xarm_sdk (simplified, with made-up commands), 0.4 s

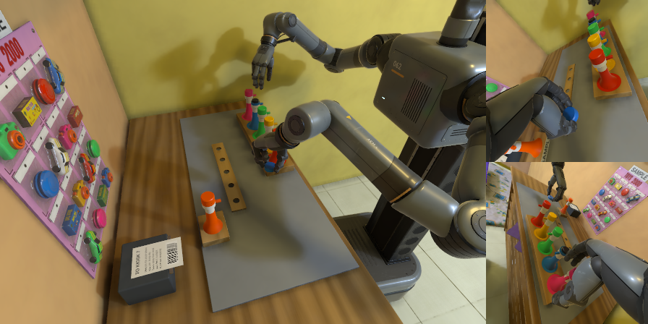R 465 -374 189, 2 1 -100, 64 77 2, 70, tips 17 4 123, 28 90 125, 6 90 125, -13 40 67. L 550 79 139, 0 0 -100, -60 80 0, 27, tips 16 -23 123, 25 -67 124, 6 -66 124, -14 -43 57. Base. Camera 702 615 626, -10 -75 -65, -99 16 -3
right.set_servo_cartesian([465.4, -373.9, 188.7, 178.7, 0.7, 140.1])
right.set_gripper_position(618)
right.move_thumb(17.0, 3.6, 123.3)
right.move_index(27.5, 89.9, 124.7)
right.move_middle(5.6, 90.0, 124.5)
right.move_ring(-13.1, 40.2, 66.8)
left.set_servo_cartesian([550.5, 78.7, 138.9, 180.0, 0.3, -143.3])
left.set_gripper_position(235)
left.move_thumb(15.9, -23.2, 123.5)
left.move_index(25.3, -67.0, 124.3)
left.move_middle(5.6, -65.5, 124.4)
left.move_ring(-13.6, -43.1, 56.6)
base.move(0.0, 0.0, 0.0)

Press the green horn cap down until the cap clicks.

right.set_servo_cartesian([404.6, -417.4, 154.9, 179.7, 0.2, 140.1])
right.set_gripper_position(621)
right.move_thumb(17.1, 3.5, 123.3)
right.move_index(27.4, 90.2, 124.7)
right.move_middle(5.6, 90.3, 124.5)
right.move_ring(-13.3, 40.4, 66.3)
left.set_servo_cartesian([559.6, -19.6, 166.9, 180.3, 0.5, -145.0])
left.set_gripper_position(102)
left.move_thumb(17.9, -37.2, 120.5)
left.move_index(25.3, -61.0, 122.8)
left.move_middle(5.6, -59.0, 121.9)
left.move_ring(-13.5, -43.2, 56.6)
